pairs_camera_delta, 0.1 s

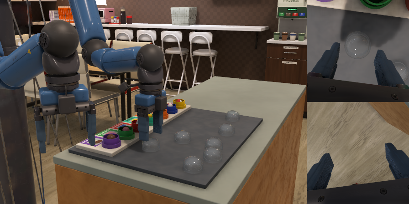R -187 88 753, 0 96 27, 93 -11 36, 94. L -7 91 1022, 1 96 27, 55 -23 80, 63. Base. Camera 1226, -1 -96 -27

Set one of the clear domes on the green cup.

R: position x=+0 y=+0 z=+0 | L: position x=-1 y=+17 z=+5 | base forward=+0 left=+0 turn_left=+0.0
